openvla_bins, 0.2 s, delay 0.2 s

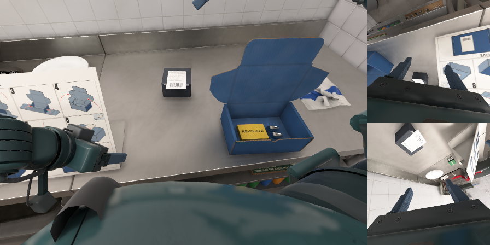R 51 -300 407, -67 23 71, -37 72 -59, 84. L -189 68 411, 18 18 97, -93 -29 23, 84. Base. Head -24 51. Camera 509, 0 -63 -78

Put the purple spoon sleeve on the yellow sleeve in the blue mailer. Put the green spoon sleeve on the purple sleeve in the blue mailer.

128 128 128 128 128 128 194 128 128 128 128 128 128 196 128 132 132 128 128
